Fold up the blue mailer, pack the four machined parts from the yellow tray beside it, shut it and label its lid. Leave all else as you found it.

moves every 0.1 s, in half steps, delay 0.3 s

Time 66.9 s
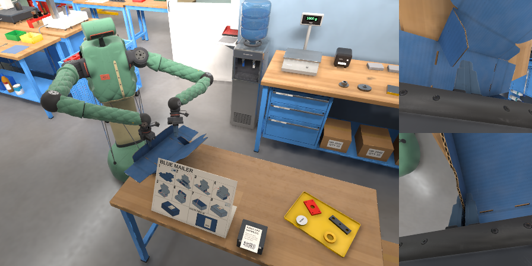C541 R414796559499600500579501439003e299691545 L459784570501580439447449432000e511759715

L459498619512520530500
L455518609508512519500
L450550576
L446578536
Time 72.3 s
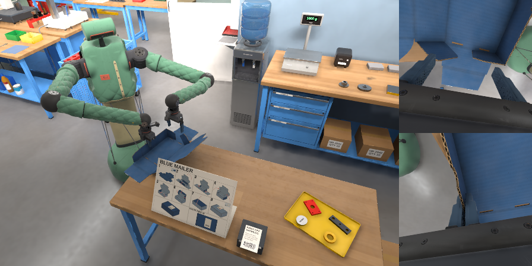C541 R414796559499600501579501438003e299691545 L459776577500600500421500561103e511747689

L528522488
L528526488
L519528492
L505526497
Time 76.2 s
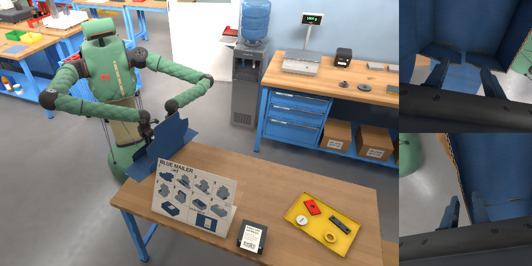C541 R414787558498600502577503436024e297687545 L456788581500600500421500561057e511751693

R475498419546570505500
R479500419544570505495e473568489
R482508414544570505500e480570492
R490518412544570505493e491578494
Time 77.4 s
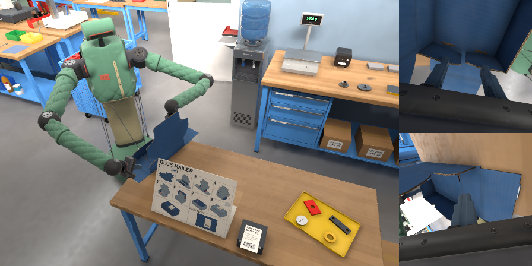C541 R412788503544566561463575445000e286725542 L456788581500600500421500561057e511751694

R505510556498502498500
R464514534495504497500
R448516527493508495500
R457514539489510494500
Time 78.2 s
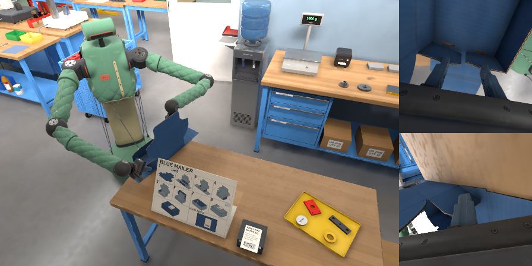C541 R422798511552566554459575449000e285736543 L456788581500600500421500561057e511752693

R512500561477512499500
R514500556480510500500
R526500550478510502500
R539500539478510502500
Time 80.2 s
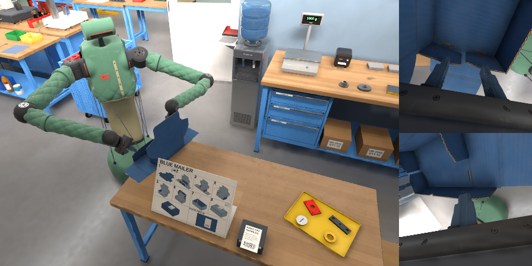C541 R396780532538583541448556435000e255706541 L456788581500600500421500561057e511752693

R515540525e528530496
Re518520498
Le497508495
Re510506500
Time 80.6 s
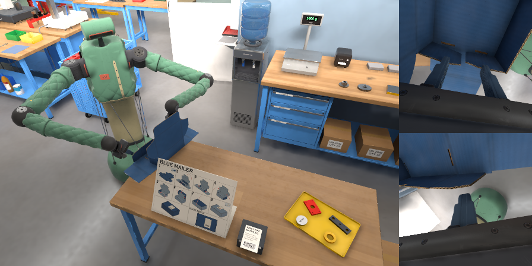C541 R390795541536582544449557436000e251713542 L456788581500600500421500561057e511751694

Le496516493
Re510504498
hold
R500492500
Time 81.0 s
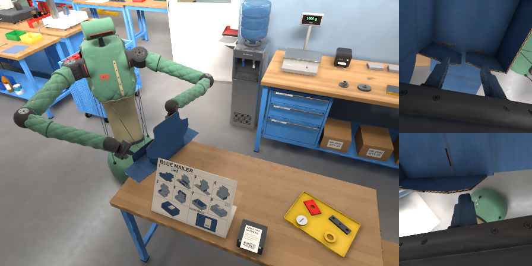C541 R390798542536582544448557436000e252715542 L456788581500600500421500561057e511751693

hold
R498502498
R505508483
R511516465502500500500
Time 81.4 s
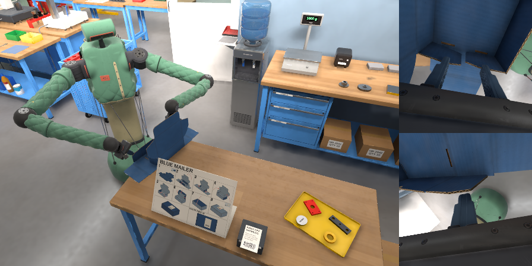C541 R391797542536582544449557436000e252715542 L456788581500600500421500561057e511753693

R520520459
R528518459e554524495
R542510475
R553504491
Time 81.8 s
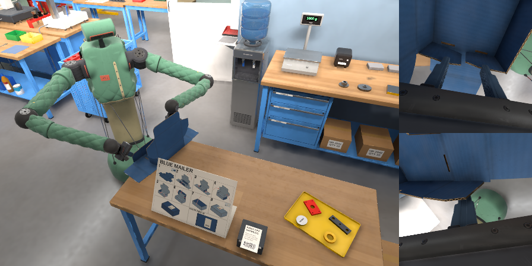C541 R392799539536582545449557436000e254717541 L456788581500600500421500561057e511753693

R557500509
R555498517
R555496519e562510502
R553496522e564506501 Le494510493
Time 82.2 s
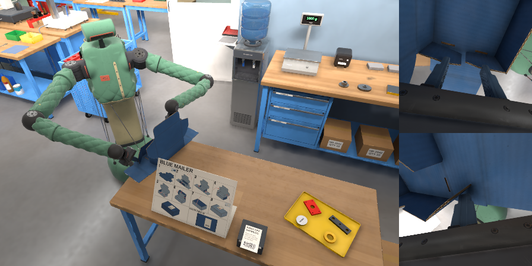C541 R400802533536582545449558436000e264720541 L456788581500600500421500561057e511753693

R539498533
R522502549
R503494555
R489494555e494498499
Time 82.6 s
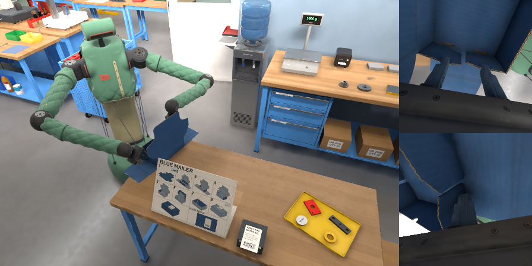C541 R412802536536582545449557436000e274720541 L456788581500600500421500561057e511752693

R485494546e496496499 Le497508495
R486488531
R482466504
R473446479
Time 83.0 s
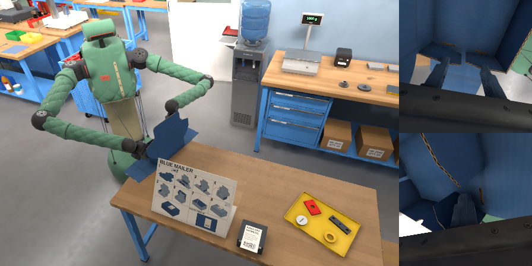C541 R414802546536582545449557436000e275719540 L456788581500600500421500561057e511753693

R465424456e471476500
R455414442504498497500e463478499
R452424424509500492500e461498500
R449444410516500489500e465526501
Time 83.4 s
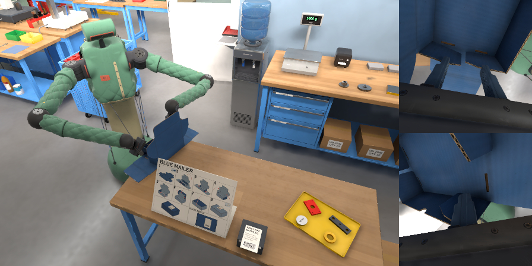C541 R411796548536582545449557436000e270715540 L456788581500600500421500561057e511753693

R446472405520500486500e470552502 Le497506496
R438500405521500483500e476568503
R429524412519500484500e476568505
R423544424518500486500e477572509
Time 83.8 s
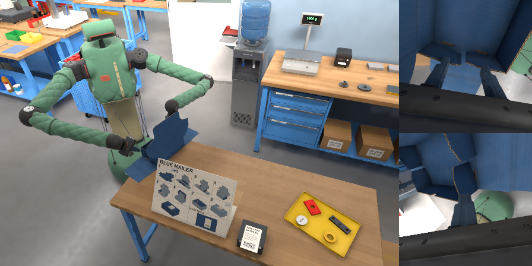C541 R402781533540577549451563440000e260713541 L456788581500600500421500561057e511754693

R425546432514500489500e487562507
R430542439512500489500e493554507
R446536454509500492500e501544506
R461526469507500494500
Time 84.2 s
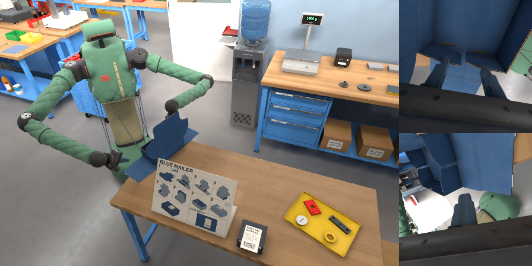C541 R388785515547565559459576449000e252725542 L456788581500600500421500561057e511753693

R481510486
R491502496
hold
hold
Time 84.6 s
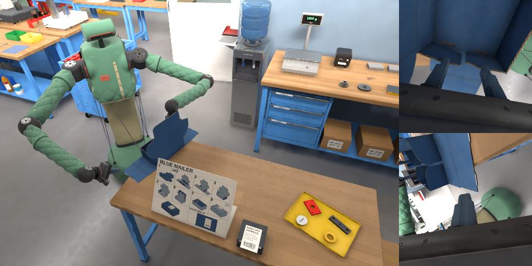C541 R376793504551558564464582455000e249733544 L456788581500600500421500561057e511752693

R501528506
R504558511
R510576520e531544504
R518568527e531536504
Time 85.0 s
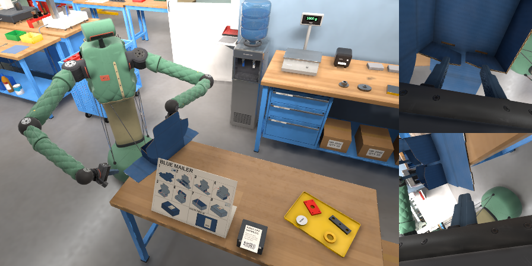C541 R375794503551557564464582455000e248733544 L456788581500600500421500561057e511752693

R529542543e525526503
R535514552e522516500
R523476534
R506446509
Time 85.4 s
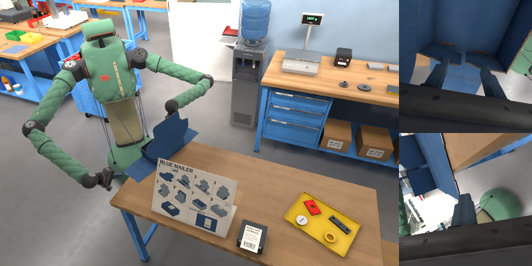C541 R378807507551557564464582455000e251740544 L456788581500600500421500561057e511752693

R505428503
R517422513500500500514e511470494
R533424520e527468490
R545428521500500500531e537472490
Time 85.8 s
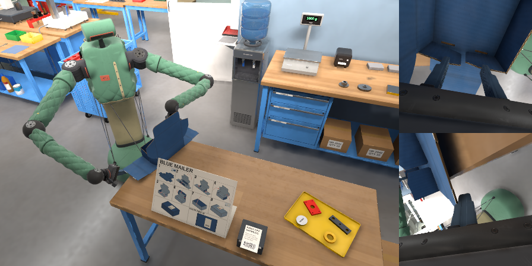C541 R383805513551557564464582455000e251739544 L456788581500600500421500561057e511752693

R555438528e545480491
R562448534500500500514e548488494
R566462542e552498495
R566474546500500500510e558498494
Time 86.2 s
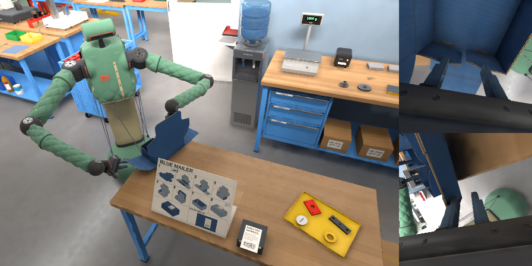C541 R388790516551558564464582455031e252731543 L456788581500600500421500561059e511752693

R562486544e553506497
R553492538e549508498
R529498523e535508499
Re520508500
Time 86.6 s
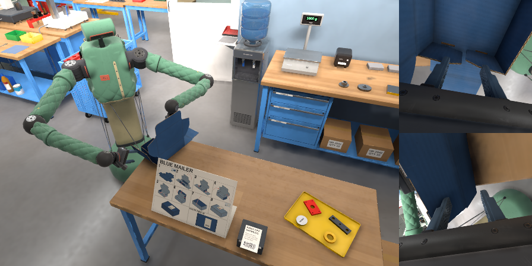C541 R402782524551558564464582455055e260728542 L456788581500600500421500561057e511752693

R498498500
hold
R500498502
R514498507
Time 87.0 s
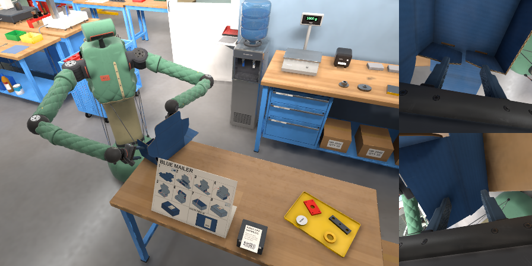C541 R409781529551558564464582455055e265728541 L456788581500600500421500561057e511753693

R528498515
R534502518e541512502
R535506519498500500507e541508502
R529508523493500506500e539492500
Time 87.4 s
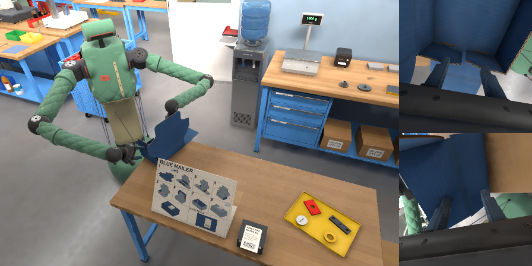C541 R411781530551558564464582455055e266728541 L456788581500600500421500561057e511752693

R524508526484500511514e536474499
R520508527475502519500e542450497
R515508523470502524496e546434497
R510510518466500525500e551426500
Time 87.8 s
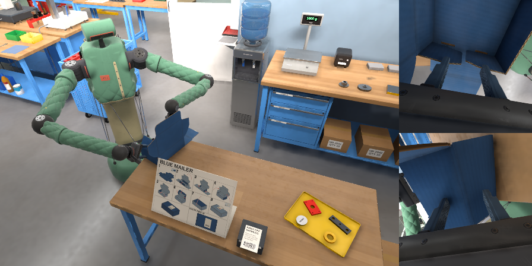C541 R418783534549561562462579452069e272727541 L456788581500600500421500561057e511752693

R504514509464500526493
R501508504464502522500
R496512503463504520500
R496512503461506518500
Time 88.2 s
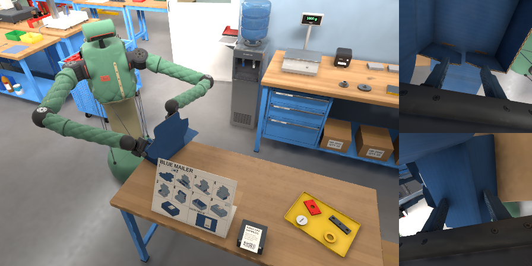C541 R421785537538580547450560438063e279714540 L456788581500600500421500561057e511753693

R498510502460504516496
R498512502460504514500e559430519
R498516500460504512494e560432522
R498520498458504506500e558442523
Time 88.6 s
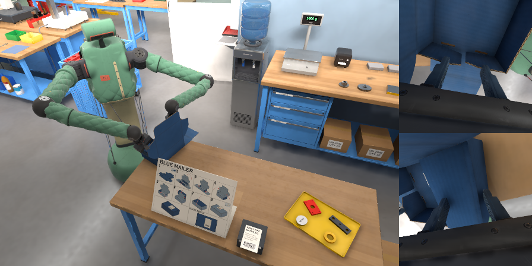C541 R422788538527594522441534427059e286697542 L456788581500600500421500561057e511752693

R499526496461502500491e549458521
R498534490465502491500e535478513
R498540492470500482490e505516497
R498540488474500475500e473560479
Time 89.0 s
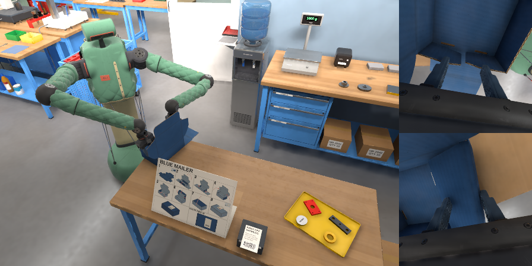C541 R421791537521598493437508422048e296681546 L456788581500600500421500561058e511753693

R499536486476500470490e462580473
R496518478485500478472e472552483
R492504481494500491500e488528492
R492498483e502514498
